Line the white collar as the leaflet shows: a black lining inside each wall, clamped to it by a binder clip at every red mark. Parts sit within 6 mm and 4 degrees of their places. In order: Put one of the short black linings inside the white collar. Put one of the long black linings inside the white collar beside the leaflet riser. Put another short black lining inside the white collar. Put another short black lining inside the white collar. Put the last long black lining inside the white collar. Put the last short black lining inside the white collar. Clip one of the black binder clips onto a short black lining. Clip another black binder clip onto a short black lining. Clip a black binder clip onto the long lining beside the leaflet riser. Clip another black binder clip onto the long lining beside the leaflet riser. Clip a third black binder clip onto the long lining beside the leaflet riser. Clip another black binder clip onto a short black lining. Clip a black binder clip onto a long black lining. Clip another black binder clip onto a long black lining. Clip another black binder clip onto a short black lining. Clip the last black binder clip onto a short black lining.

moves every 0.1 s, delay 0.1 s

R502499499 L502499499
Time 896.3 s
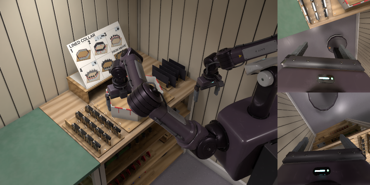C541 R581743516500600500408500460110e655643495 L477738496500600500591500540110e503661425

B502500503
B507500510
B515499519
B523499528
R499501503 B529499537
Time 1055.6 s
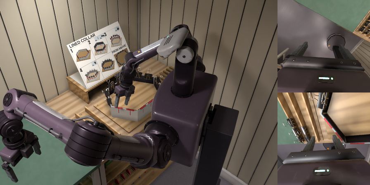C541 R470790548478596483576528559060e553687571 L401712395500600500541500591110e468635360

R454504460500492500500
R457504462500493501500
R467503470500495501500
R478501481500496500500
R490500491
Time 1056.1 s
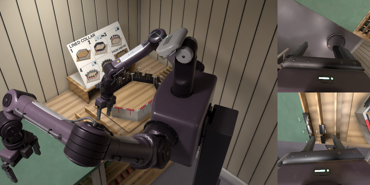C541 R447792529481596480568527568060e525689564 L400712395500600500541500591110e468635359

hold
R502499501
hold
hold
hold
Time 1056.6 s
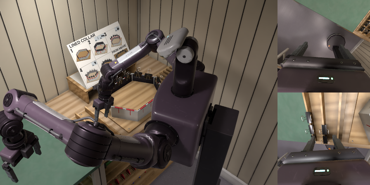C541 R445792527481596480567528569060e521689562 L401712395500600500541500591110e468635359

R499510498
R497521496e487508492
R496527495
R495527495
R497524495
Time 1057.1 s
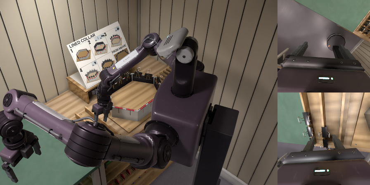C541 R443802526481596480567527569060e517693560 L401712395500600500541500591110e468635359

R498518496501500501463
R499510498
hold
hold
hold
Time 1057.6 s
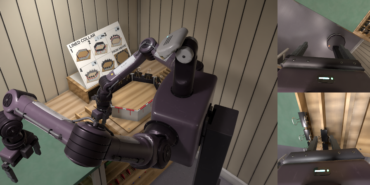C541 R442809524481596481567527569042e514698557 L401712395500600500541500591110e468635359

hold
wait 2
R501496500
R501483500
R501468500
R502457501
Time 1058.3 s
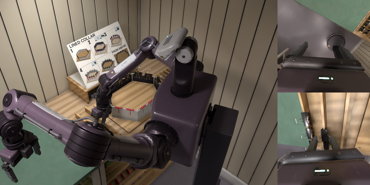C541 R442804524480596481567528569042e515696558 L400712395500600500541500591110e468635359

R505451503500502499500
R516456512501508497500
R529467524503515495500e524479512
R541483535505522493500
R548495541505526491500
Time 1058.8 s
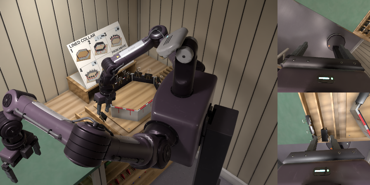C541 R448783530482597485576523561043e525684564 L401712395500600500541500591110e468635359

R551500543504527490500
R551501542504527490500
R551502541503527490500
R551502541502528489500
R551502540501528489500e526500503
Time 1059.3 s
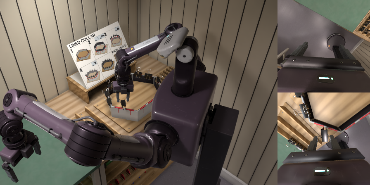C541 R478782555497600499599503510043e545684570 L401712395500600500541500591110e468635359

R551501539500527489500
R551500539498527489500
R551501539497527489500
R550501538497527490500
R548501536496526491500
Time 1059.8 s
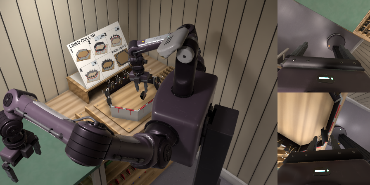C541 R503783574515599494592484464043e560686571 L401711395500600500541500591110e468635360

R542503530495523492500
R533506523496518494500
R520512514498511496500
R509516506500505498500
R503511500
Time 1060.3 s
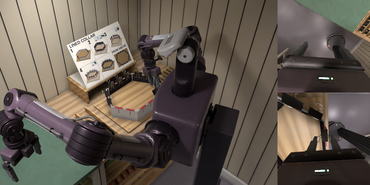C541 R524788590522595478568469434043e565688570 L401711396500600500541500591110e468635360

hold
hold
hold
hold
hold
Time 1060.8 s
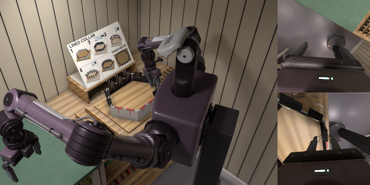C541 R524790590522595479568469433043e564689570 L401711395500600500541500591110e468635360

hold
R499499498
hold
hold
hold
R502501499500500501500
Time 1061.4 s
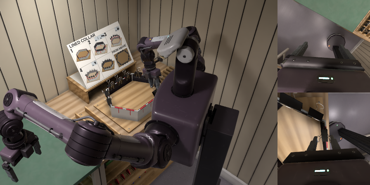C541 R524790590522595479568469433043e564689570 L401711396500600500541500591110e468635360

R503503498
R504502497
R505500496501500501500
R506498494504500504500
R509497491506500507500
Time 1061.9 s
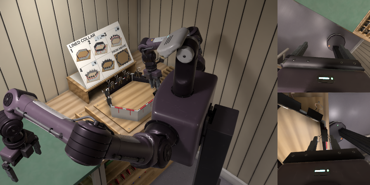C541 R525791589520596481569472433042e566689570 L401712396500600500541500591110e468635360

R511498489508500509500
R511498488509500510500
R508498491506500506500
hold
hold
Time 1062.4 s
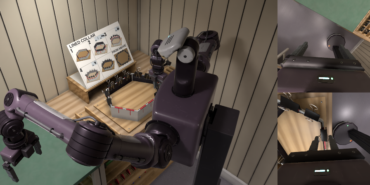C541 R528790585504600496572494430034e587691564 L401711395500600500541500591110e468635360

hold
hold
hold
hold
hold
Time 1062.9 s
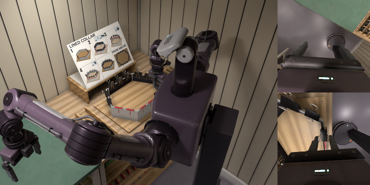C541 R528790586505600496572493430035e587691564 L401712396500600500541500591110e468635360

R508504493505500506500
R511508490511500513500e545510474
R511512490514500516500e546511468
R508514492514500515500e537506470
R508510493509500509500e524503479
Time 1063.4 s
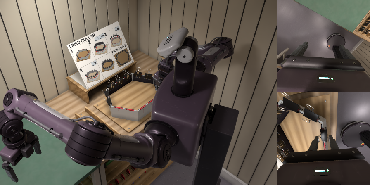C541 R530794583485598515570521432036e603694553 L401711396500600500541500591110e468635360

R507504492504500503524
R506503493
hold
hold
R506502494
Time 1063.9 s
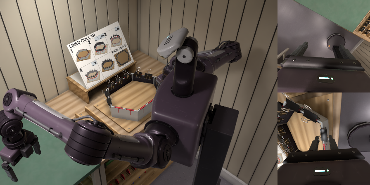C541 R531795583478595523568532434037e611695546 L400712396500600500541500591110e468635360

hold
R502499498
R500499499
R499496500
R502484498
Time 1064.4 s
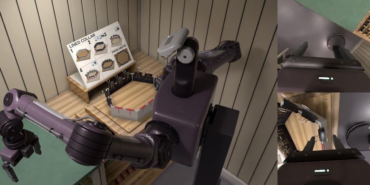C541 R532796582479595521568530433060e611695546 L401712396500600500541500591110e468635360

R504472493500499500500
R497470483500494500500
R484475474500487500500e500502500
R467487467500479500500
R454499462500473500500
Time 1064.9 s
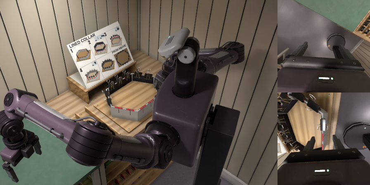C541 R527783573476595518577530444060e614694543 L401711395500600500541500591110e468635360

R449506459499471499500
R449507458499471499500
R450507457500471500500
R452506457500471500500
R452505457500470500500
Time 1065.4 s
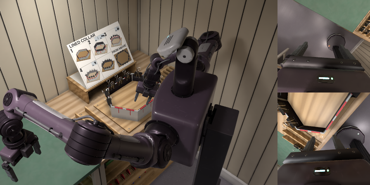C541 R498787551472596502596528493060e589691563 L401712396500600500541500591110e468635360

R451505458500470500500e426493517 Le499500502
R450506458500471500500e422493509
R451506459500471500500e424496501
R453506458499471500500e427497492
R455505461500473500500
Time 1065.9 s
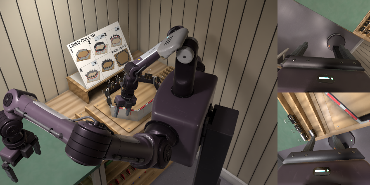C541 R471790529476596487584527546060e549688571 L401712395500600500541500591110e468635360

R466503469500479500500
R478502478500485501500
R490500490500492501500
R498499498
hold
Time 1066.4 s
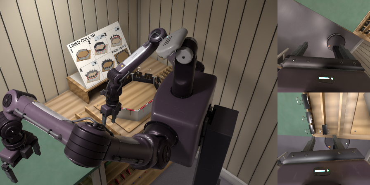C541 R456792516481596480567527569060e525688564 L401712395500600500541500591110e468635359

hold
hold
R501500500
R502500500
R503500501
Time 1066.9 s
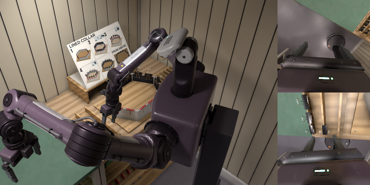C541 R456792516481596480567527569060e525688564 L401712395500600500541500591110e468635360

R502500501
hold
hold
hold
R499510498
R497521496
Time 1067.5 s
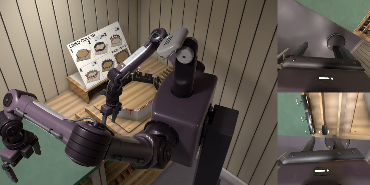C541 R456792517481596480567527569060e525688564 L401712395500600500541500591110e468635360

R497527494
R496527494
R496524495
R497519496500500501463
R500510498
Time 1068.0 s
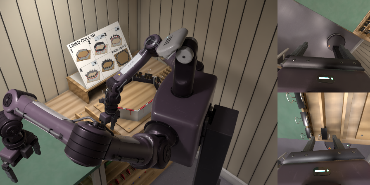C541 R454806514481596480567527569060e519696561 L401712395500600500541500591110e468635360

hold
hold
hold
hold
hold
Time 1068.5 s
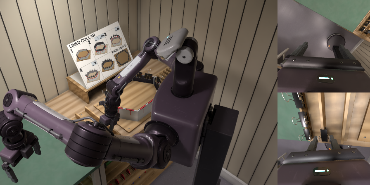C541 R453809513480596480567528569042e518698560 L401712395500600500541500591110e468635360

hold
R501497500
R501484500e498490500
R501469500
R501458501
R503452502500502499500
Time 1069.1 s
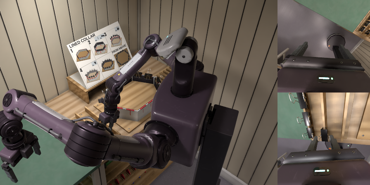C541 R453802514480596480567528569042e520693561 L400712395500600500541500591110e468635360

R512456513502509497500
R523466526504517495500
R533481538505524492500e526488510
R539494546505530490500e523493507
R542500549505532489500
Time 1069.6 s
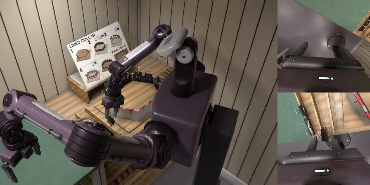C541 R462782524484598490583519552043e532684567 L401712395500600500541500591110e468635360

R543502548504532488500
R544502547502532487500
R544502547501533487500
R543502546500533487500e521500503
R543501545498532487500
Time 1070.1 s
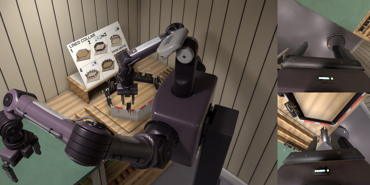C541 R485783550503600499600496494044e548684570 L401712395500600500541500591110e468635360

R543501544496532488500
R542502541495531489500
R535503535496526491500
R527506527496521493500
R516513515497512496500
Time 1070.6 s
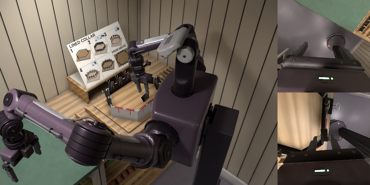C541 R507784573520597484577474441044e559686571 L401711396500600500541500591110e468635360

R507517505499505498500
R502511500
hold
hold
hold
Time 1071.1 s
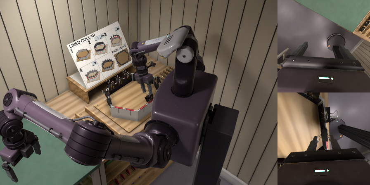C541 R512790577522595478568469433044e558688571 L401712396500600500541500591110e468635360

hold
hold
R500499499
R500498498
hold
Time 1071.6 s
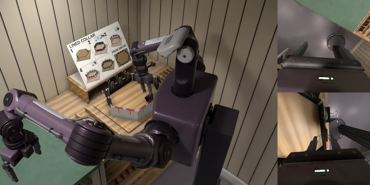C541 R512790577522595478568469433044e558688571 L401712396500600500541500591110e468635360

hold
hold
R501502499
R501504498
R503503497
R505500496501500501500
